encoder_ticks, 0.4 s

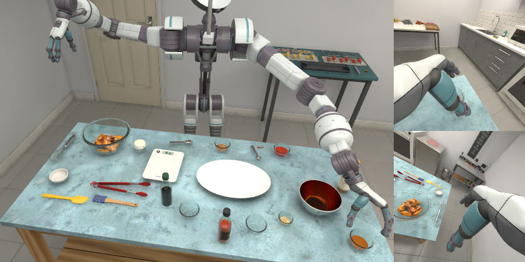R joints 111 131 -67 116 94 -86 5, 192 -740 449, 1 0 -100, 94 -34 1, 119, tips 21 -14 152, 30 130 154, 6 130 155. L joints 77 42 -72 47 35 -44 110, 990 578 124, 61 -20 -77, -30 -95 0, 104, tips 21 5 153, 30 -120 155, 6 -120 154. Torso joints 561. Base. Camera 1627 -103 1060, -79 3 -61, 2 100 3
3310,3536,1289,3367,3122,1074,2100,119,21,-14,152,30,130,154,6,130,155,2930,2528,1232,2586,2445,1547,3300,104,21,5,153,30,-120,155,6,-120,154,561,0,0,2048

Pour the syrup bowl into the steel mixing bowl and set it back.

3311,3537,1289,3367,3122,1074,2100,119,21,-14,152,30,130,154,6,130,155,2900,2500,1241,2527,2430,1596,3302,104,21,5,153,30,-121,155,6,-120,154,561,0,0,2048
